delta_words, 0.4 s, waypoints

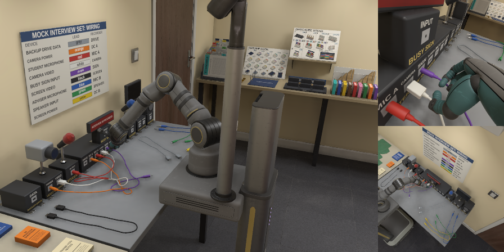R -345 750 1573, -48 86 17, 34 0 94, 3, tips 15 28 91, 15 51 91, 6 37 62. Base. Camera 806, 1 36 93, 100 -4 0

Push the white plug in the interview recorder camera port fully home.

R left 27 down 16 away 7 cw 2 open 13t499491500i499508500m500500500
